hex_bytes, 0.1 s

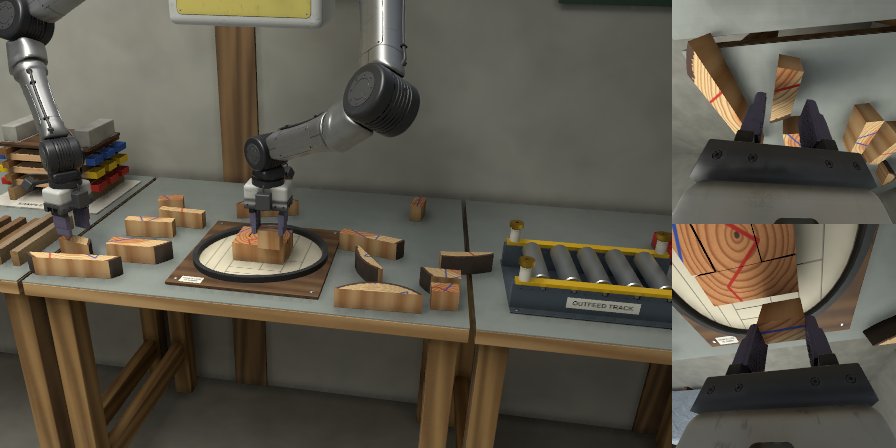R -137 540 1207, 0 100 0, 99 0 -16, 48. L -598 577 1273, 0 100 -1, 42 0 91, 42. Base. Camera 1454, 1 40 92, 100 -2 0

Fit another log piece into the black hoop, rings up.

7FC80382180080080097C7F47FB8278008008008D2800800800
